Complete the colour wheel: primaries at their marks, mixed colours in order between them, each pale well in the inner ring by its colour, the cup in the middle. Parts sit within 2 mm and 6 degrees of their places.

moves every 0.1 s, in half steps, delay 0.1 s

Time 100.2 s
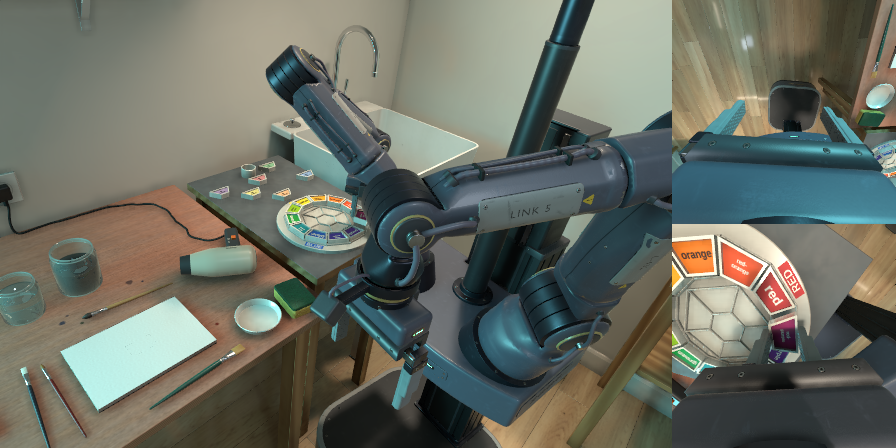C533 R532663513499600500597501477038e481558477 L518609338500600500439500579110e593534351

hold
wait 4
R502500501
hold
hold
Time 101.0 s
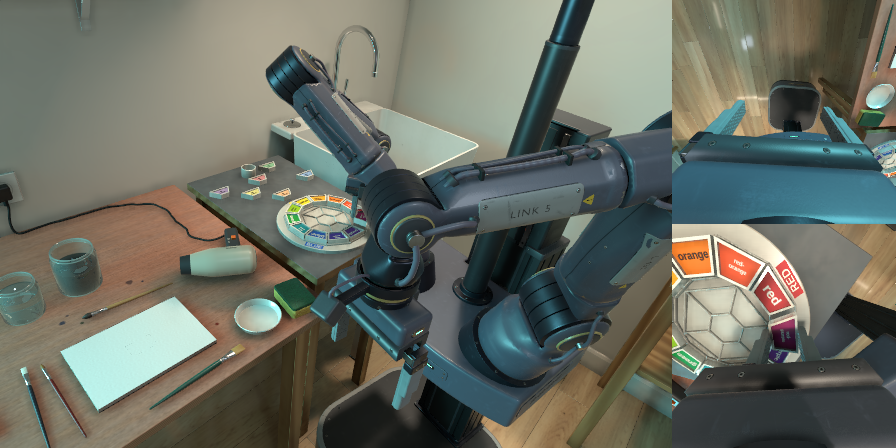C533 R532664513500600500597500477038e481558477 L518609338500600500439500579110e593534351

hold
R502508501
R502518501498502499500
R502524501
R502522501500500500500
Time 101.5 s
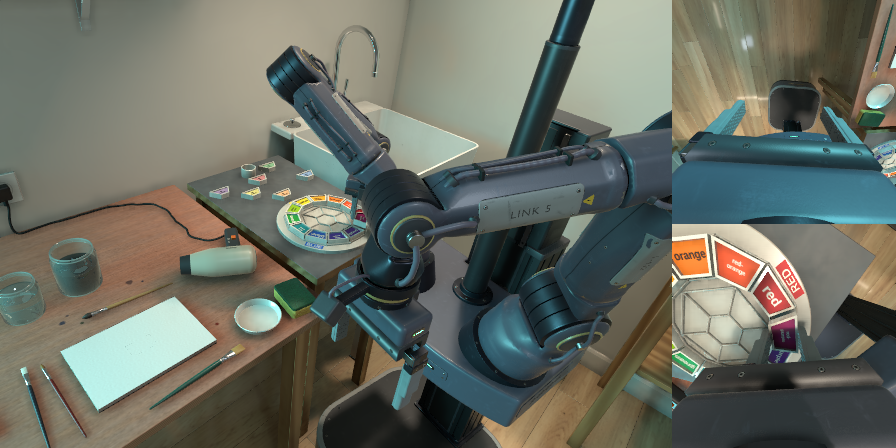C533 R532666513500600500597500476038e481559481 L518609338500600500439500579110e593534351

R503518499
R503512499500500500510
R502506501500500500506
R502500501
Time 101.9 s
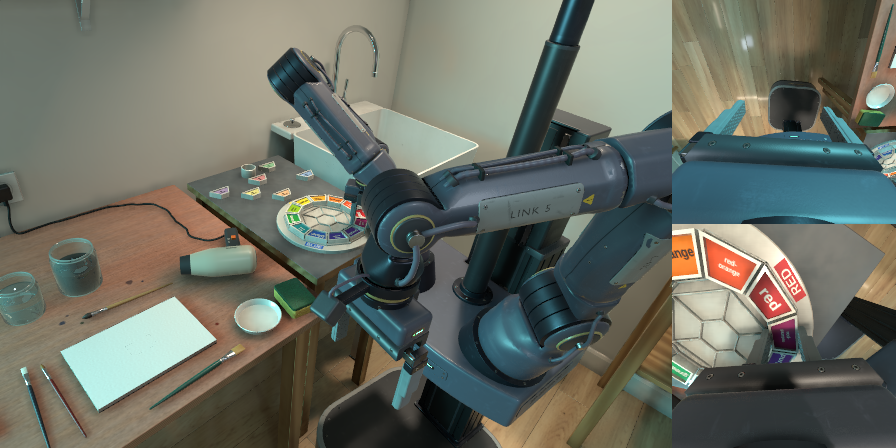C533 R532670513500600500597500476038e481560483 L518609338500600500439500579110e593534351

hold
hold
hold
hold
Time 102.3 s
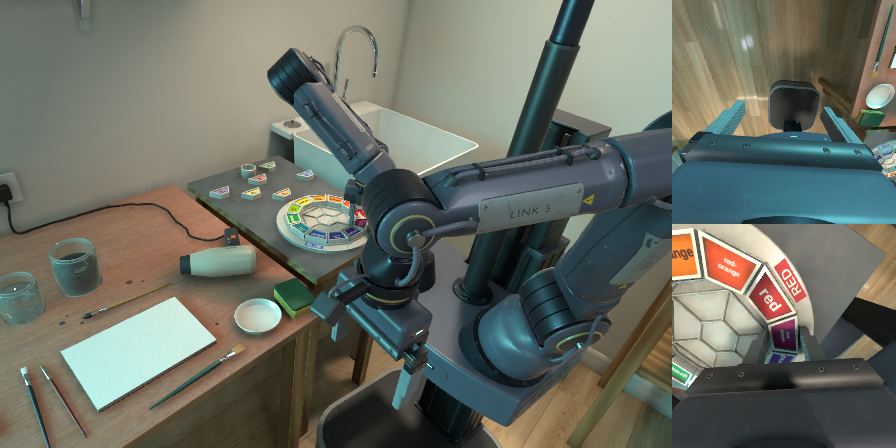C533 R532670513500600500597500476044e481560483 L518609338500600500439500579110e593534351

hold
R503490499
R502480501
R499470502500498500500
R493466505500494500500
